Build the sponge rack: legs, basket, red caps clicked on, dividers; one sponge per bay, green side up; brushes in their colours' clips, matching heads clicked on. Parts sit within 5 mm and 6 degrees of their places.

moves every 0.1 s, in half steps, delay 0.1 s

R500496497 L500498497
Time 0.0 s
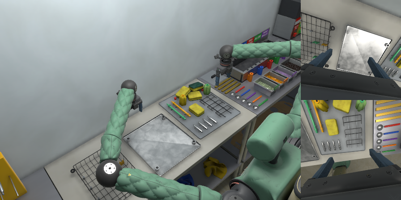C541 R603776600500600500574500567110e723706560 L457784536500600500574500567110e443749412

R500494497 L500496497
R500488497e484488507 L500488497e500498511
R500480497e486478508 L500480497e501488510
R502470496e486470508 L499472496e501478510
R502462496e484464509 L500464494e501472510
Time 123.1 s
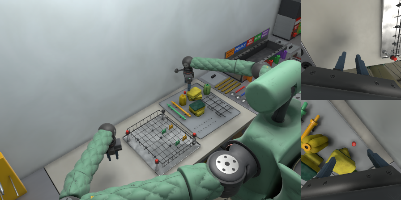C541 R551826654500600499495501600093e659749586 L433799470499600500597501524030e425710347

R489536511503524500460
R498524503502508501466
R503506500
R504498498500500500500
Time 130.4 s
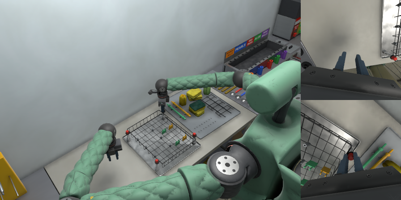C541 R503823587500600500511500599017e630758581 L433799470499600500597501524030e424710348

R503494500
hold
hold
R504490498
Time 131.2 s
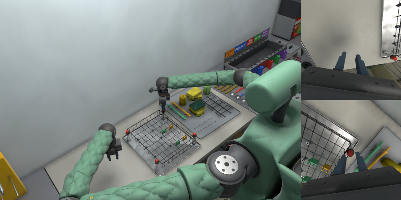C541 R505818587500600500512500599030e632756583 L433799470499600500597501524030e425710347

R609502519499520502500e589504506
R615506519499522502500e594504503
R613508517498522499500
R612508519498522499500
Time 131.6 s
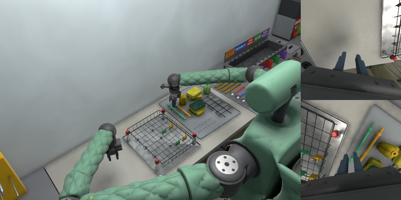C541 R525817591499600500526500597016e653754585 L433799470499600500597501524030e425710347

R612508519500522500500
R614508520500522500500
R614508520498522499500e591486487
R609506519498522499500
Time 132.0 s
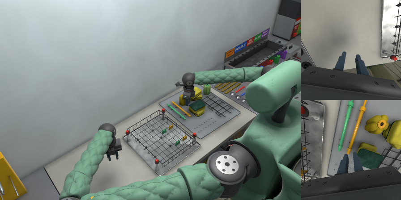C541 R549819595499600500541500591016e676753582 L433799470499600500597500524030e425710347

R612506519500522500500
R612508519500522500500
R611506520500522500500
R613508517500522500500
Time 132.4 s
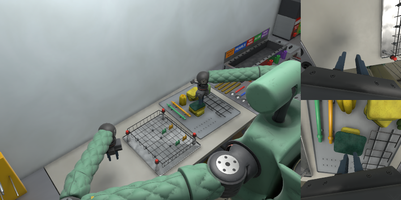C541 R573821600499600500556500583016e697749578 L433799470499600500597501524030e425710347

R613508517500522500500e578470472
R610508518498522499500e569466473
R609506519498522499500
R610508518500522500500
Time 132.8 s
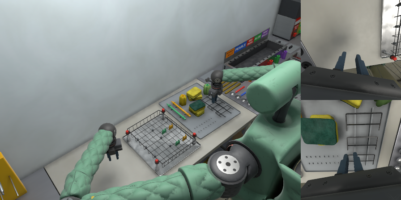C541 R597823604499600500569500573016e717742571 L433799470499600500597501524030e425710347

R609508516500520500500
R602510516500518500500
R568528510500514500500
R533542506
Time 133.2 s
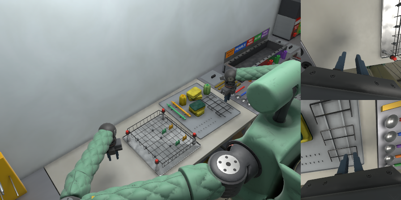C541 R620826608499600500579501561016e733734562 L433799470499600500597501524030e425710347

R507530501
hold
hold
hold
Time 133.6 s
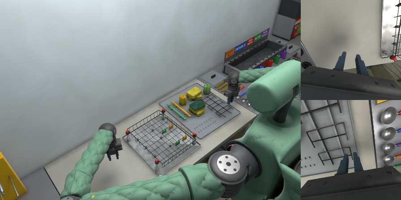C541 R624832609499600500581501559016e734734561 L433799470499600500597501524030e424710348

R502496497
hold
hold
hold
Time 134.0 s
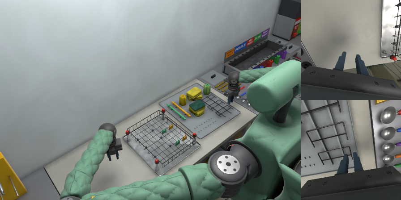C541 R624832609499600500581501559016e734734561 L433799470499600500597501524030e425710348

hold
hold
R498498496
hold
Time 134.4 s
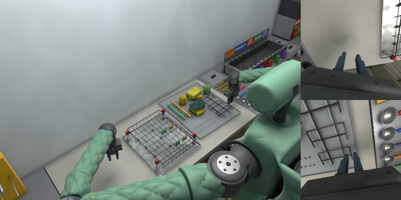C541 R624832609499600500581501559016e734734561 L433799470499600500597501524030e425710348

R498496499
R500496500
hold
R501500498
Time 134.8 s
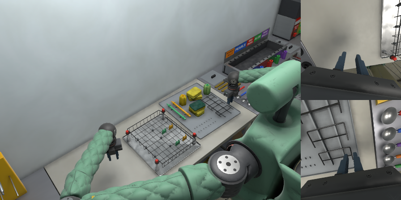C541 R624832609499600500581501559016e734734561 L433799470499600500597501524030e425710348

R501516498501502498500
R500534497
R500538497
R501534498
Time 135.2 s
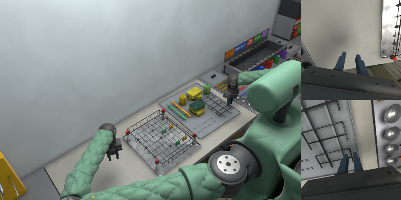C541 R624837609500600500581500558016e733736562 L433799470499600500597501524030e425710348

R501528498
R501526496
R500512497
hold
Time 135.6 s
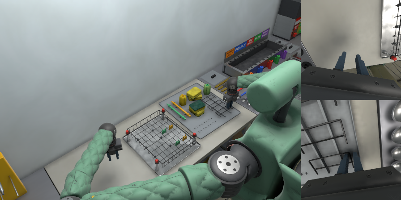C541 R624843608500600500581500558016e731739562 L433799470499600500597501524030e425710348

hold
R501496498500500500484
hold
hold
hold
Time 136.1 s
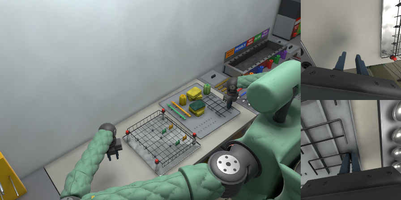C541 R624844608500600500581500558003e731739562 L433799470499600500597501524030e425710348

hold
hold
R500468500502500501500
R500438500505500504500 L504496501500502500500
R497414500514500511500e522460492 L524492518500508500500
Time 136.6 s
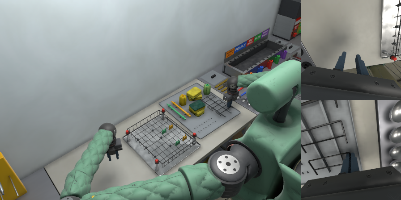C541 R624840609500600501581500558003e732738562 L433799470499600500597501524030e425710348

R494402501522498517500 L546488538500516500500
R489398501528498522500 L567482557500522500500
R478408496532498525500 L580480570500526500500e483494596
R460424486532500525500 L583480575500528500500
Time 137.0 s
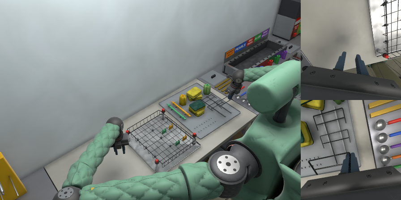C541 R622820609487598518581500559003e740728557 L444797479499600500599501512030e423710356

R442440477532500525500 L583480575500530500500e489488611
R423456465533498526500 L585478574500530500500e494486615
R412470457533498526500 L585478574500528500500e499490616
R407478450532500525500 L583480570501528498500e503498609
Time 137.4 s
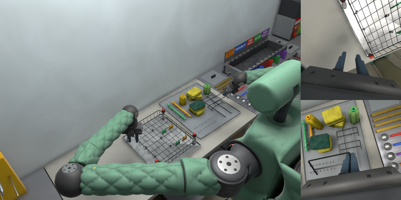C541 R608809604470587540580501560003e743724555 L462793496499600500599501490030e420707378

R403474449532500525500 L583478572501528498500e508494613
R404472451533498523500 L581478571502528501500e513490614
R405474449534498524500 L583478572502528501500e519492616
R405474449533498526500 L583480572501530498500e523496614
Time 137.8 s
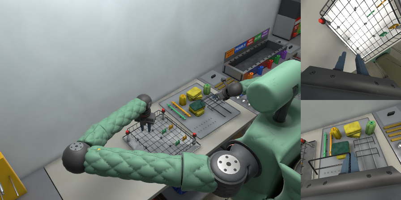C541 R588804594456569558580501560003e736734559 L479789512498600500595501469030e422705400

R407472450533500526500 L583480570500528497500e526498609
R407472450533500523500 L581478568500528500500e530496607
R405474446533498523500 L583482570500528500500e536502610
R408470449532498525500 L581478571500528500500e542498609
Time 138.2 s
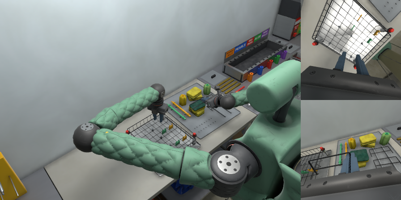C541 R568799584445544571580501561003e722752564 L497785528499600500586501450030e427703423

R408472446533498526500 L583480572501528498500e548500608
R411474446534500524500 L581478571503528500500e549498599
R412472447533500523500 L581480568502528501500e553498597
R426476455525498520500 L578488566500526500500e556506594
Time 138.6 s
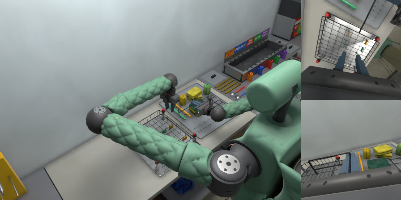C541 R550795574440519578579500561003e704772565 L513781543499600500576501434030e437701445

R443478463521498516500 L572500564501524498500e555516586
R469488478 L548534540501516498500e540534562
R490494490505500504500 L522564514500508500500e521548534
R500494497 L503568500e511546519
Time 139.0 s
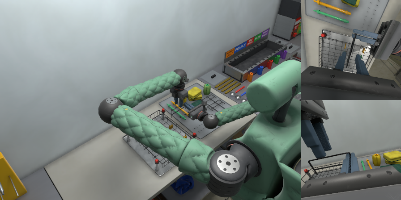C541 R538791567438501579579501562003e690784564 L528785556499600499563500422030e447703461

Re499500502 L498564496
L497532498503500500500
hold
hold
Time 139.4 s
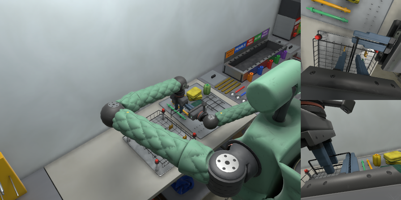C541 R538791567438500579579501562003e691784564 L528796556499600500563500422030e448711463

L501496496500500500470
hold
hold
hold
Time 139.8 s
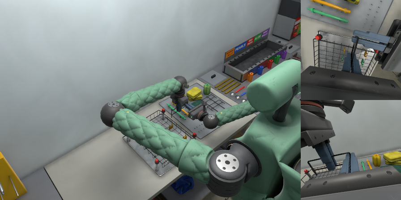C541 R538791567438500579579501562003e691783564 L528796556499600500563500422004e448710463

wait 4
R501498496 L498498496
L495498496
hold
hold
hold
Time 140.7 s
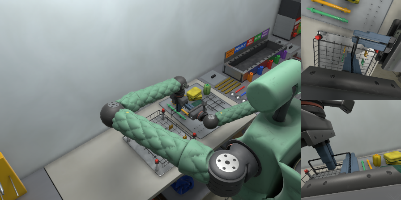C541 R538791567438500579579501562003e691784564 L527796556500600500563500422003e447710463

R500496497 L498496496
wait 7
R500496497500500500517
hold
hold
hold
hold
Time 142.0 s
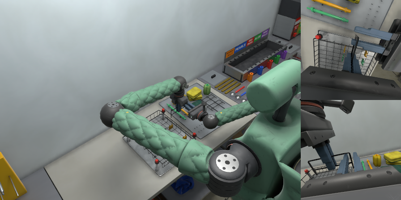C541 R538791567438500579579501562016e690784564 L527796555499600500563500422003e447710462

hold
R503498492
R518498474
R537500463498500496500 L495498496
R555510475489500491500e542478498 L472506491
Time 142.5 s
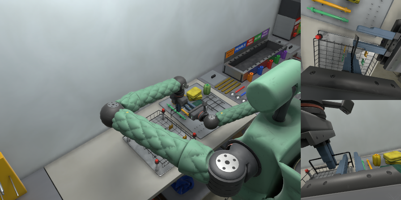C541 R539791565438500579579501562020e692784563 L527796556499600500563500422003e447710463

R564520502479500484496e559454506 L447516484
R572532541468502475500e574426512 L425526479498500499500
R577540570461502469500e579404516 L413530478
R579544584456502466500e577396515 L409532477498500499500
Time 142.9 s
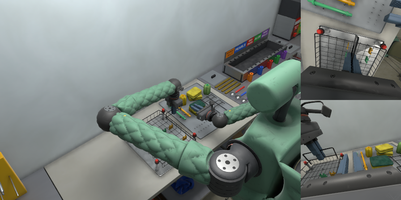C541 R553796566439519577579500562016e704775563 L517800553500600500563500422003e443712456

R582544584454502464500e568398510 L409534477498500499500
R584542584453502466500e559402506 L407532476498498499500
R586542582453502466500e549414503 L407532476498498499500
R584542578453500466500e534428501 L410530475498500499500
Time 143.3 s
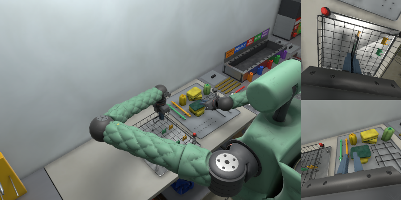C541 R568804582448552568580500560016e721753565 L500806550501600498563498422003e436715445

R585542579453500466500 L407532476
R582540577454502464500 L410532478498500499500
R585538576454502464500 L418536479e492520478
R587536578453502466500 L447538484e499524494
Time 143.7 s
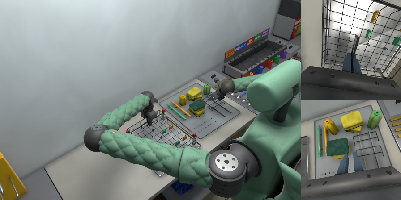C541 R588815602468585542580500560016e728739564 L478815544502600497563496422003e431719435

R585534574453502466500 L477538490500500500500e505528506
R580534567457502467500 L495522496
R571536558462500470500 L500504497
R546540536476500482500 L501496496
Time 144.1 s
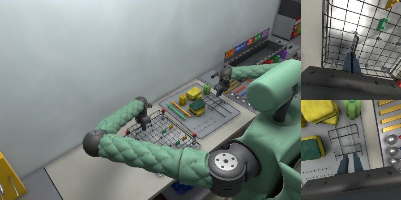C541 R606824619492599511581500558016e725737567 L471823543503600496563495422003e431722432

R515540509492500491500
R504526498
hold
hold
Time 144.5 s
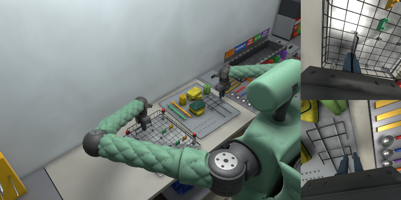C541 R612832624501600500581500559016e721740569 L471822542502600496563495422003e430722432

hold
R500498497
hold
hold
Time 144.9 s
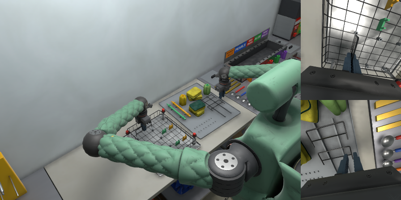C541 R612832624501600500581499558016e721740569 L471822543502600496563495422003e430722432

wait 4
R501496498
L500498500
hold
hold
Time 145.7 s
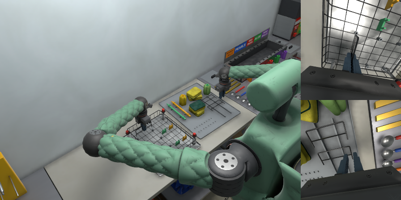C541 R612832624501600500581499558016e721740569 L471822543502600496563495422003e431722432

R500498497 L501498496
R498516499 L505504496500502500500
R499532502499500502500 L507512498498502499500
R500538500 L506514499
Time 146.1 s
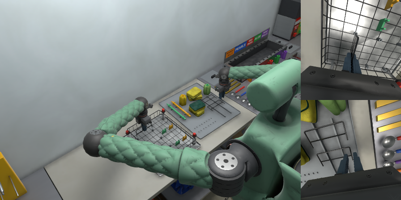C541 R612835624501600500581500559016e720741569 L472823543503600496562495422003e431723432

R500534500502500501500 L504512498
R500528497 L504510495
R499522494 L501508496
R499512494
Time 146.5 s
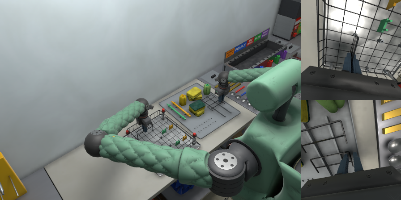C541 R612842625500600500581500559016e719744569 L472827543503600495562494422003e431725433

R500502497 L500500497
hold
R500496500500500500484
hold
R500496497
